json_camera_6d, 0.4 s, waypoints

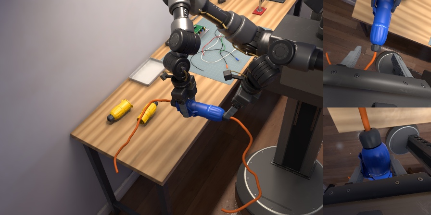R 105 3 1289, 26 73 63, 44 -68 59, 59. L 247 -3 1183, -29 52 81, 45 -67 59, 80. Camera 1191, -10 -69 -71
{"right": {"position": [0.105, 0.003, 1.289], "rotation": [-0.858, -0.126, 0.498, 0.442, -0.675, 0.591], "gripper": 0.059}, "left": {"position": [0.247, -0.003, 1.183], "rotation": [-0.843, -0.537, 0.041, 0.454, -0.667, 0.591], "gripper": 0.080}}

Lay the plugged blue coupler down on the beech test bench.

{"right": {"position": [0.086, -0.023, 1.299], "rotation": [-0.609, -0.364, 0.704, 0.764, -0.509, 0.397], "gripper": 0.020}, "left": {"position": [0.247, -0.003, 1.183], "rotation": [-0.843, -0.537, 0.041, 0.454, -0.667, 0.591], "gripper": 0.080}}
